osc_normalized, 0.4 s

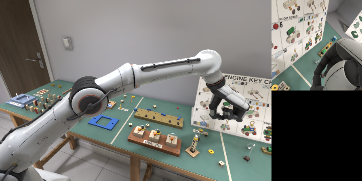R 459 -716 131, -1 0 -100, 15 -99 0, 0, tips 24 57 155, 26 76 157, 9 61 105, -14 57 94, -31 56 85. Camera -124 -455 530, 87 19 -45, 23 -97 2

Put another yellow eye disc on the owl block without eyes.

[0.152, 0.149, 0.023, 0.001, -0.003, -0.097, 0.86, -0.001, -0.068, 0.002, -0.012, 0.087, 0.004, 0.000, 0.000, 0.000, 0.000, 0.000, 0.009, 0.000, 0.000, 0.000]
